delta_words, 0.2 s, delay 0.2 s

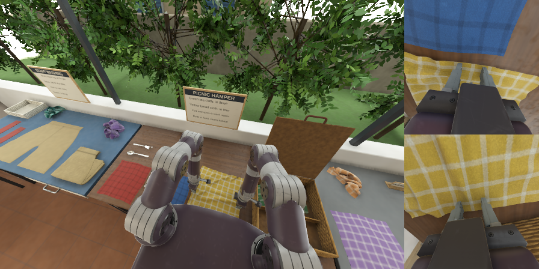R 237 943 253, 0 100 1, 33 -1 94, 44. L -47 943 351, 0 100 0, 32 0 95, 44. Base. Head 15 48. Camera 957, 0 74 67, 100 0 0

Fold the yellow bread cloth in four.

R down 3 tipaway 0 open 1 L down 4 tipaway 0
